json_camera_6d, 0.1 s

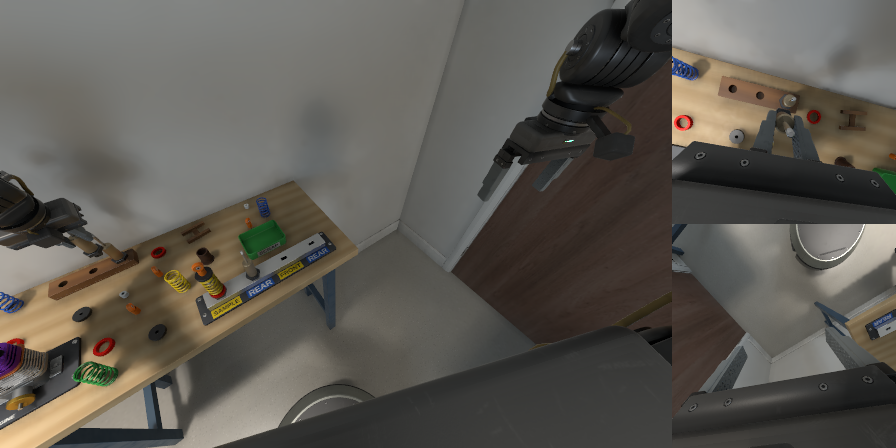R 328 -66 431, 0 66 75, -97 18 -15, 110. L -593 35 537, -24 38 89, 79 -46 41, 23. Base. Camera 583, 0 -66 -75
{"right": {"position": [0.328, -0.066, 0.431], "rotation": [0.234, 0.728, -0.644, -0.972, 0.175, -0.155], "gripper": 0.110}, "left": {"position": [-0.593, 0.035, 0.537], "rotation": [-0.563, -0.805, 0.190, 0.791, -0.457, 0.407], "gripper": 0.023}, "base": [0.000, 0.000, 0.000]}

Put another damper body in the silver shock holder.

{"right": {"position": [0.328, -0.066, 0.431], "rotation": [0.234, 0.729, -0.644, -0.972, 0.175, -0.155], "gripper": 0.110}, "left": {"position": [-0.526, 0.035, 0.545], "rotation": [-0.563, -0.804, 0.192, 0.791, -0.457, 0.406], "gripper": 0.000}, "base": [0.000, 0.000, 0.000]}
